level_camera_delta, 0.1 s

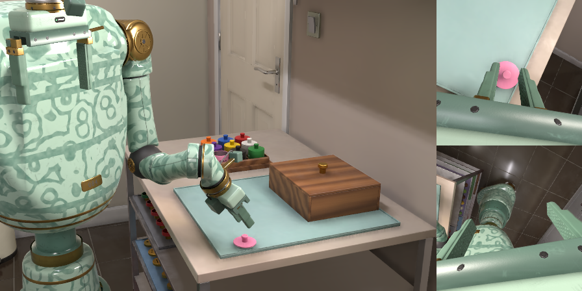R -254 191 854, 0 100 0, -57 0 -82, 110. L 55 593 1211, 47 83 31, 57 -2 -82, 30. Base. Camera 670, 0 32 95, 100 1 0

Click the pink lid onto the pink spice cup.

R500500500 L501525500
